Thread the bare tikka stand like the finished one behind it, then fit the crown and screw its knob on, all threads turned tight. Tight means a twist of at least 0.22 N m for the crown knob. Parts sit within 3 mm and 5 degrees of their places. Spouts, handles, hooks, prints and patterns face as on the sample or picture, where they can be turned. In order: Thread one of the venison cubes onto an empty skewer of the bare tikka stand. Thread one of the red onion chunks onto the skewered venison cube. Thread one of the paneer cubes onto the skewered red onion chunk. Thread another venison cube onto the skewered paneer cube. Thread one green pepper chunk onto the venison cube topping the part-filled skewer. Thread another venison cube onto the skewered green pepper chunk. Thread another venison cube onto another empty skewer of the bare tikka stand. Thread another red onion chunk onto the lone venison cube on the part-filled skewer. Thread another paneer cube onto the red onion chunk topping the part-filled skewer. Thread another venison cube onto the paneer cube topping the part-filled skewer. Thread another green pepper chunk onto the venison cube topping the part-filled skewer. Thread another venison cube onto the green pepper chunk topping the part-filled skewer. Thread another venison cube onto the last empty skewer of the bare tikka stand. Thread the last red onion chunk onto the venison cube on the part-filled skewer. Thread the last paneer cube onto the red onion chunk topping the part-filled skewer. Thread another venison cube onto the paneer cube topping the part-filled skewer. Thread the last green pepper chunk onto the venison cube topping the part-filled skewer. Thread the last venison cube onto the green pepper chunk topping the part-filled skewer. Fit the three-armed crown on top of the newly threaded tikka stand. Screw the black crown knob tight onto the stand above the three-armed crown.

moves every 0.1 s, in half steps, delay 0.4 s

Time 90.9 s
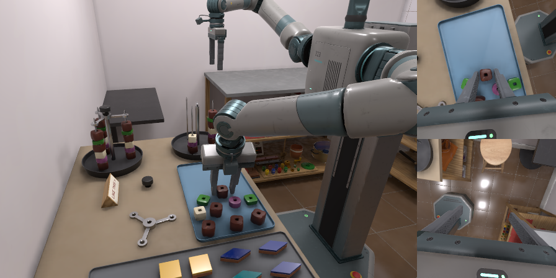C526 R507566580500600500475500597128e566494643 L509618406495595532599500514041e582528342

hold
L502500501500500500497
hold
hold
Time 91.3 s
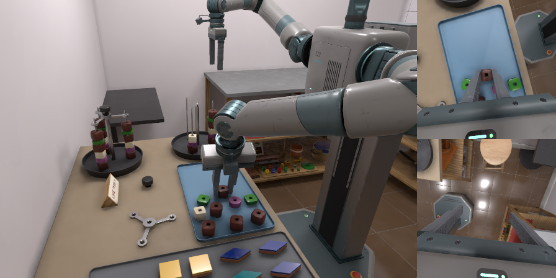C526 R507566580500600500475500597128e566494643 L509618406496595532599500514029e582528342

L502474501
L501446504
L487418532
L475404561e460446531
L464402589
L458402600
L459402602
L459400602
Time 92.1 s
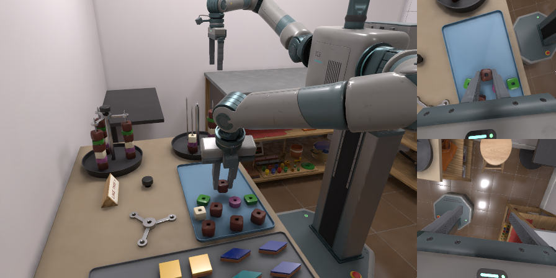C526 R507566580500600500475500597128e566494643 L508610408496595532599500514029e580524343

L462398601
L460400600e438440572
L459406604
L457416610
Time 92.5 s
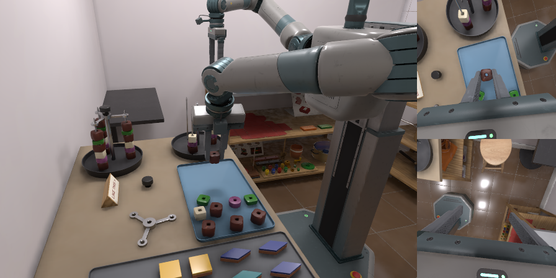C526 R507566581500600500475500597128e565494643 L501594424496595532599500514029e569514353

L454432618
L453446621
L457466610e437478595
L465480592
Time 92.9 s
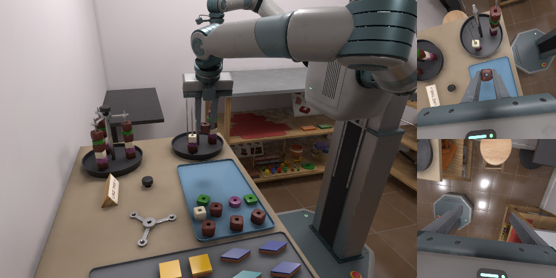C526 R507566580500600500475500597128e565494643 L494578441496595532599500514029e559504365

L478490558
hold
hold
hold
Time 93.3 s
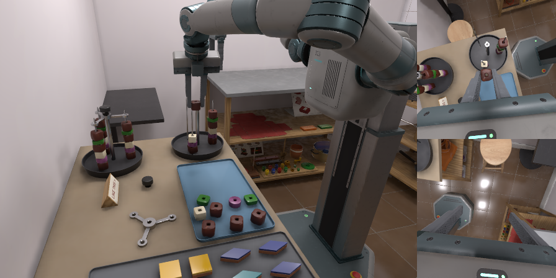C526 R507566581500600500475500597128e565494643 L487570460496595532599499514029e549500380

hold
hold
L503504499
L504508499
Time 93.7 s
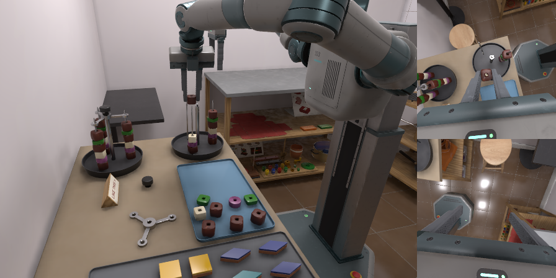C526 R507566580500600500475500597128e566494643 L484569466496595532599500514029e547500383

L505518497
L503530497
L503548499
L501564498
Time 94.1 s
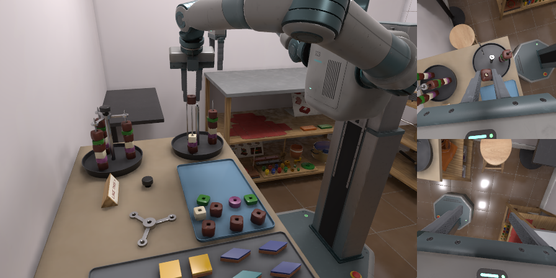C526 R507566581500600500475500597128e566494643 L484570466496595532599500514029e547500383

L503584497
L503604497
L503616497e478554503
L503616497
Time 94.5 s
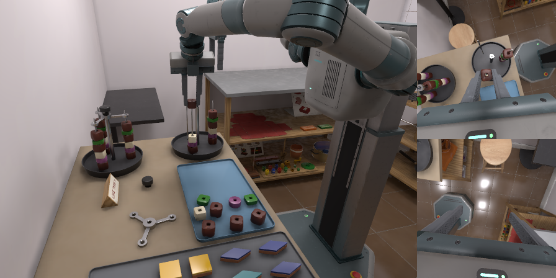C526 R507566581500600500475500597128e566494643 L484575466495595532599500514029e546503382

L503596497
L503570497
L503542497
hold
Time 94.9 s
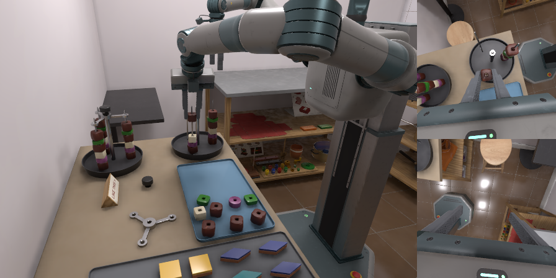C526 R507566581500600500475500597128e565494643 L484589466495594533599500514029e544511382

hold
hold
hold
L503504497
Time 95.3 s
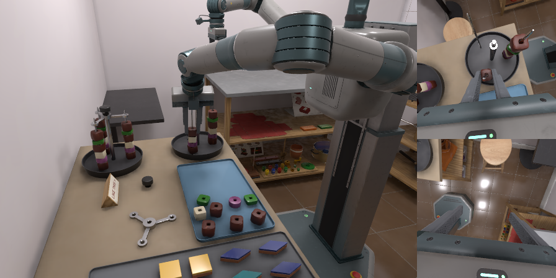C526 R507566581500600500475500597128e565494643 L484599466495594533599500514030e543515382

L503500497498500499510
L503498497
hold
hold
L504492499
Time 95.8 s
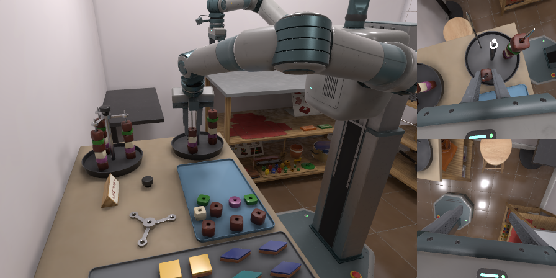C526 R507566581500600500475500597128e565494643 L484599466495594533599500514029e543515382

L504474493
L506456481
L510452451500502500500
L516462421500506500503
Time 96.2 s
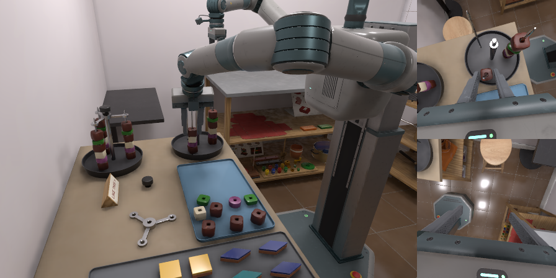C526 R507566581500600500475500597128e566494643 L485599465496595532599500514039e543514382

L521484393500514500500
L522502379500522500500e549524428
L524518371500528500500e548530432
L525526369500530500500
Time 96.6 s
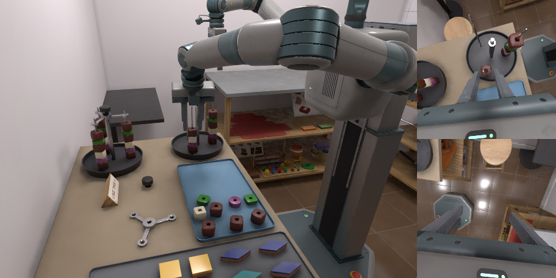C526 R507566581500600500475500597128e565494643 L486593460496595532599500513042e546512377

L527530370500532500500
L527530370500530500500
L526536372500530500500
L526540372498530499500e537536460
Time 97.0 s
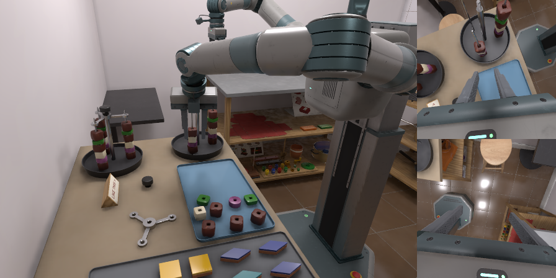C526 R507566580500600500475500597128e566494643 L489595439500595532600500499042e555516365

L525548375498530499500e532534467
L525550382498528499500
L521550399500522500500
L517544424500514500500
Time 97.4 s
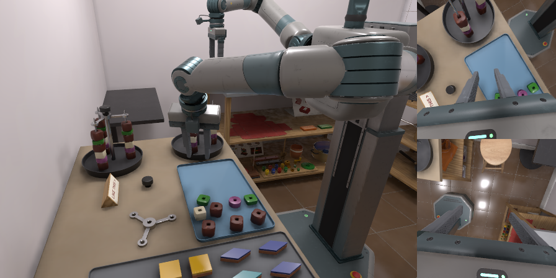C526 R507566580500600500475500597128e566494643 L492600418505595532598500482042e563523356

L511530453
hold
hold
hold
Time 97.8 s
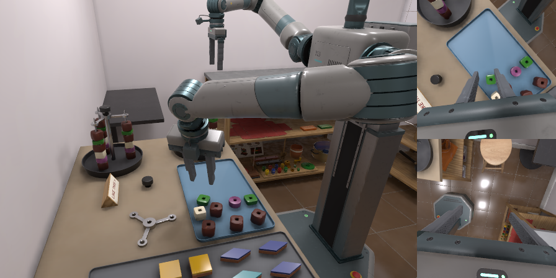C526 R507566580500600500475500597128e566494643 L495609401510594531595500469042e567528351

hold
hold
L502514501
L502532501
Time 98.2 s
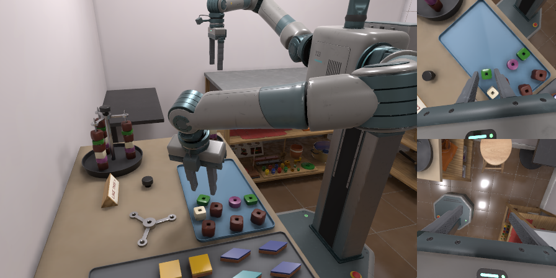C526 R507566580500600500475500597128e566494643 L496611398510595531595500468042e568530350

L502548501
L503550499
L503536499
hold
hold
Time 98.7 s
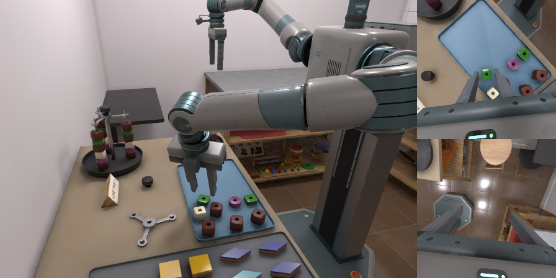C526 R507566580500600500475500597128e566494643 L496614398510595531595500468042e568532350

L503498499500500500486
L503498499
hold
L502500501
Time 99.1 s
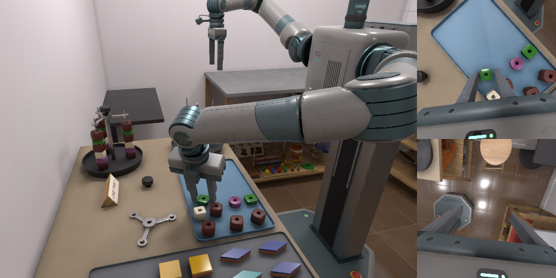C526 R507566580500600500475500597128e566494643 L496620398510595531595500468042e567534351

L502500501500500500497
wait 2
L502476501
L503452505
L497422527e493460508
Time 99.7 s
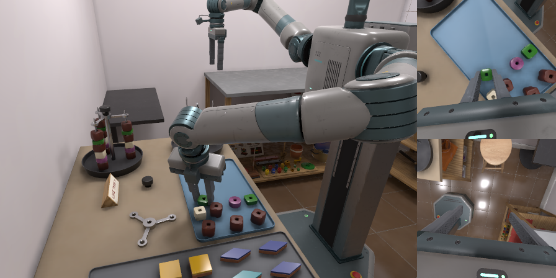C526 R507566580500600500475500597128e566494643 L496620398511595531595500468030e567534351

L495406551e481450519
L492398573500502500500e471440530
L490398585e467444535
L488398591500504500500
L488398591
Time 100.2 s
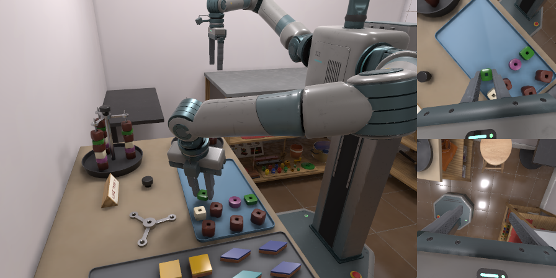C526 R507566580500600500475500597128e565494643 L496612400511595531595500468030e567529351

L487402595500504500500
L485408601
L483418606500504500500e451452566
L481426614
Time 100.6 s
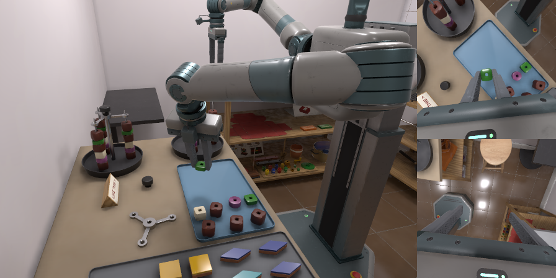C526 R507566581500600500475500597128e566494643 L494595414511595530594500467030e562520357

L480438618
L478448621502502501500
L479460626502504501500
L479468626e444480591
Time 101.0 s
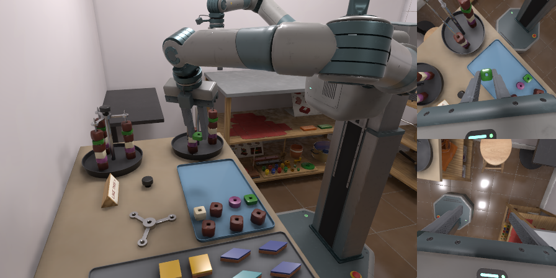C526 R507566580500600500475500597128e565494643 L491581431511595530594500465030e555512367

L482480610e451486585
L485488588e462490569
L492496554
hold
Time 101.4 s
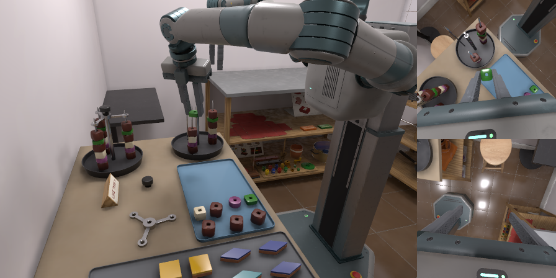C526 R507566581500600500475500597128e566494643 L487573451512595530593499463030e546507381

hold
hold
L504498499
hold
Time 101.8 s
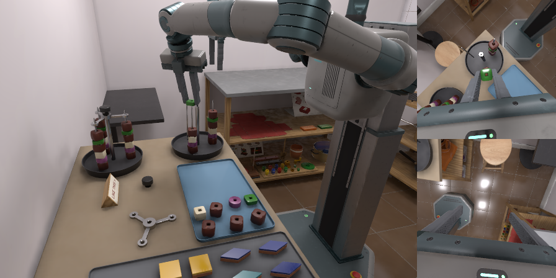C526 R507566581500600500475500597128e565494643 L485571465512595529593499463030e541506389

L504500499
L503504499
L503512497
L503522497
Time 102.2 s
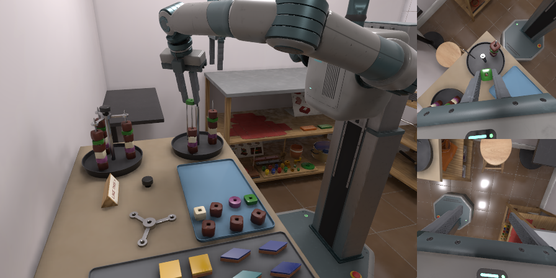C526 R507566580500600500475500597128e566494643 L485571465512595530593500463030e541506389

L503538499
L503558499
L503582499
L503608497
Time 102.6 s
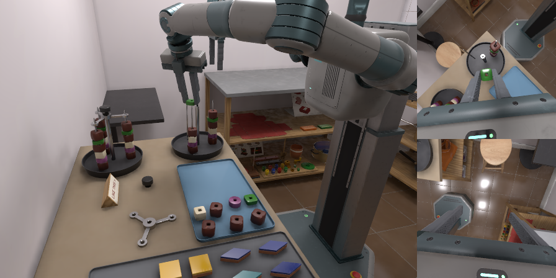C526 R507566581500600500475500597128e566494643 L485572465512595530593500463030e541507389

L503608497e486556497
L503588497e490544499
L503558497e493526502
hold
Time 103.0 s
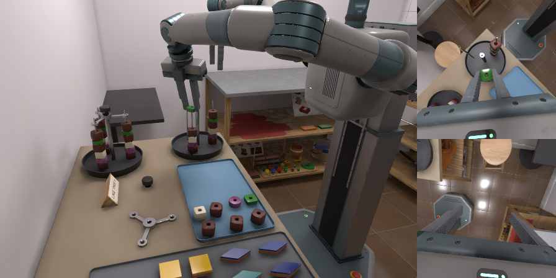C526 R508566581500600500475500597128e565494643 L485581466512595530593500463030e540513388

hold
hold
hold
L503502497
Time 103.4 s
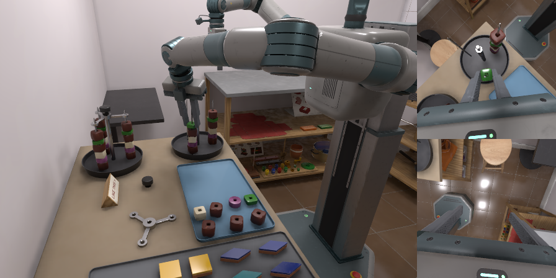C526 R507566581500600500475500597128e565494643 L485594466512594530593500463030e539518387

L503498497498500499510
hold
hold
hold
L503492497
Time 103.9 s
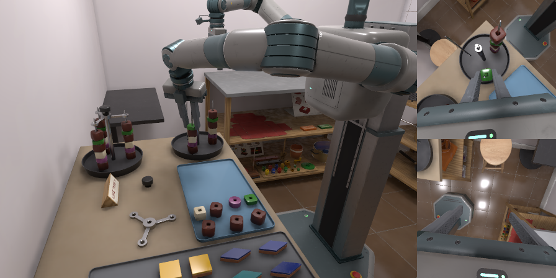C526 R507566581500600500475500597128e565494643 L485594466512595530593500463030e539518388

L499474491
L499454478
L507450448
L520464414502498501500
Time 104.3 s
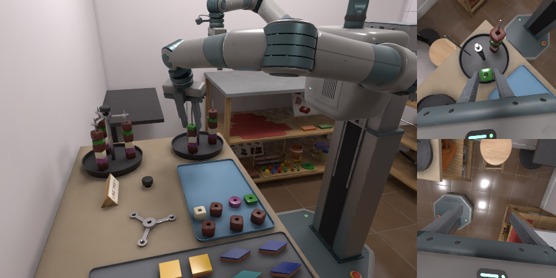C526 R507566581500600500475500597128e566494643 L485594465512595530593500463040e539517388

L534488385502494501500
L543508371500490500500e566506404
L547520366500488500500e572508404
L549524367500488500500
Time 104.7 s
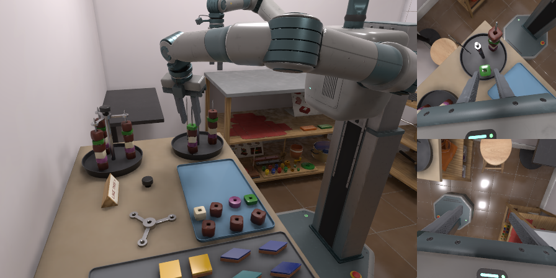C526 R507566581500600500475500597128e566494643 L485587459512595530593500463040e542514383

L551526367500488500500
L553526368501488498500
R503498499 L555530369499488497500e583522422
L555530369498488499500e586522427
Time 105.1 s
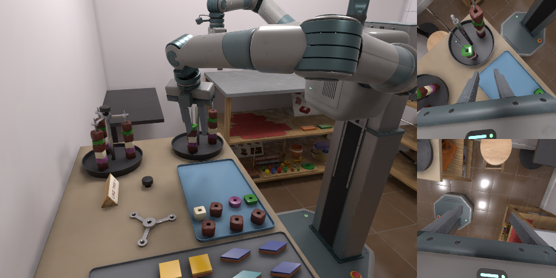C526 R507566580500600500475500597128e566494643 L492590438510595531595500469040e554515366

L556534371498488499500e588522432
L558536372500488500500e589526437
L559542374500488500500e587530443
L557546376500488500500e585534448
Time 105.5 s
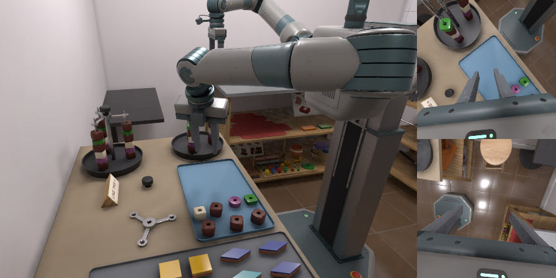C526 R507566580500600500475500597128e566494643 L500595416508595532597500475040e568519352

L554552377498488499500e578534457
L551556380498488499500e569534464
L543552398
L535548421
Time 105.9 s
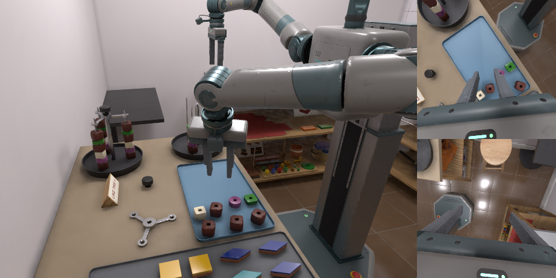C526 R507566580500600500475500597128e565494643 L509601395505594532598500482040e583524342

L520532452500498500500
L510516476
hold
hold
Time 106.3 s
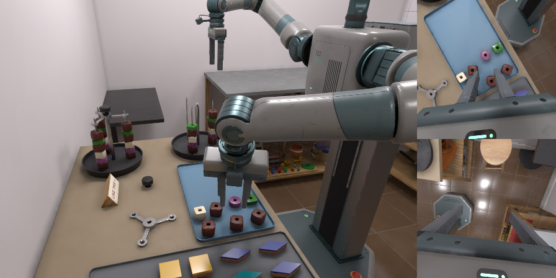C526 R507566580500600500475500597128e565494643 L516610378504595532599500487040e594529336

hold
L502502501
L502506501
L502510501
L502512501
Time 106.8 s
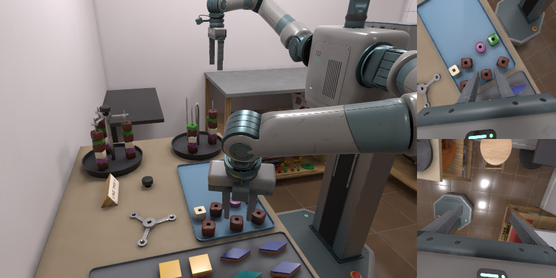C526 R507566580500600500475500597128e565494643 L517612375504595532599500488040e596530336

L502512501
L502512501
L502512501
L502512501
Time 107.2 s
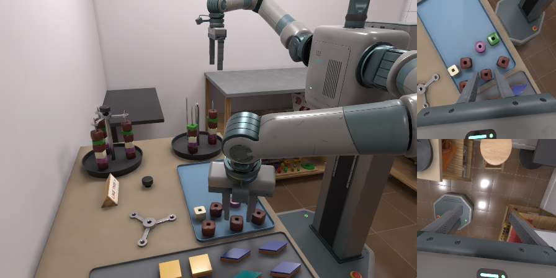C526 R507566580500600500475500597128e565494643 L517614375504595532599500488040e595531336

L502512501
L502512501
L502510501
L502506501
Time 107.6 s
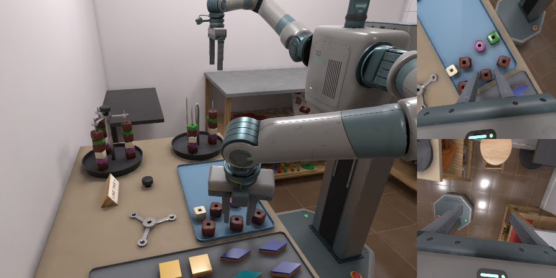C526 R507566580500600500475500597128e565494643 L517616375504595532599500488040e595532336

hold
hold
L502498501500500500486
hold
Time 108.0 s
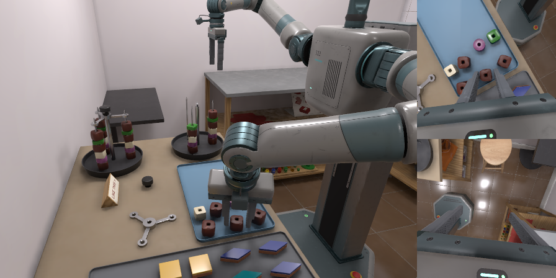C526 R507566580500600500475500597128e565494643 L517618375504595532599500488040e595533336

L502500501
hold
hold
hold
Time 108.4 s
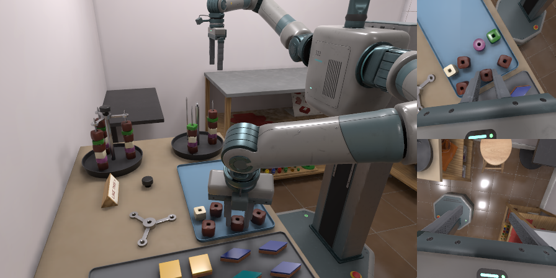C526 R507566580500600500475500597128e565494643 L517618375504595532599500488029e595533336

L502476501
L501452504
L490430530e487464508
L479422563e467460516
L467422592e449456525
L460426607
L460430613
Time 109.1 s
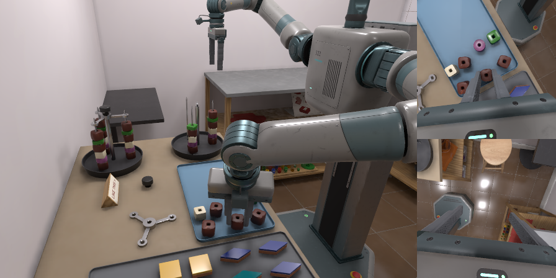C526 R507566580500600500475500597128e565494643 L516614375504595532599500488029e595530336

L462432614
L462432612
L464430613e428454550
L466432615
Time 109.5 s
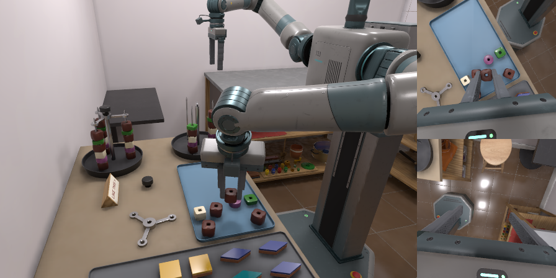C526 R507566580500600500475500597128e565494643 L511602389504595532599500488029e586524340

L465434617
L465436617
L462440618
L462446618e426462574
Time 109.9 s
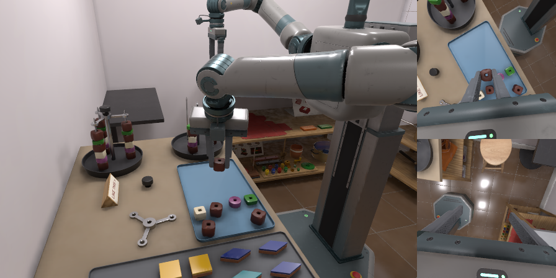C526 R507566580500600500475500597128e565494643 L505591408504595532599500488029e576516348

L459450621
L459454621
L459458623
L457462623e430474595
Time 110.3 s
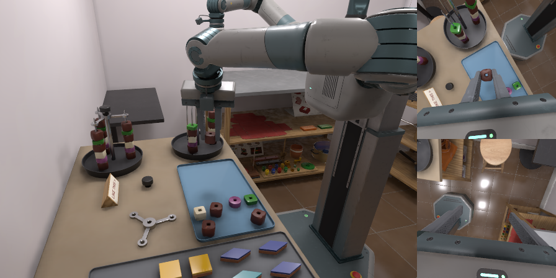C526 R507566580500600500475500597128e565494643 L499581427504595532599500488029e564510358

L458466619
L463474604
L472482583
L483490551
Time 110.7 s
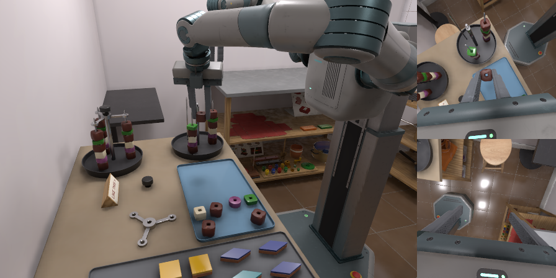C526 R507566581500600500475500597128e565494643 L492574447504595532599499488029e552505373

hold
hold
hold
hold
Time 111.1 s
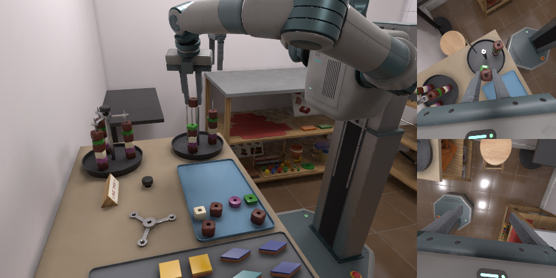C526 R507566581500600500475500597128e565494643 L485570464505595532599499488029e545503385

hold
L503502499
L503506499
L503518497
